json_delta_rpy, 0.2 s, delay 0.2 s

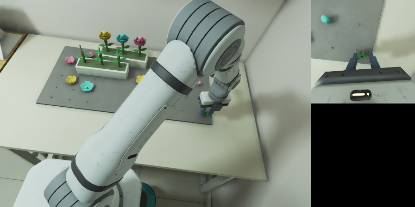R 457 -369 37, 0 0 -100, 22 -98 0, 35. Base. Camera 13 -130 738, 54 -2 -84, 9 -99 8

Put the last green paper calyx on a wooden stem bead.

{"arm": {"position": {"x": 11.6, "y": 38.9, "z": 23.4}, "rotation": {"roll": -0.1, "pitch": -0.1, "yaw": -2.1}, "grip": 0.30}}
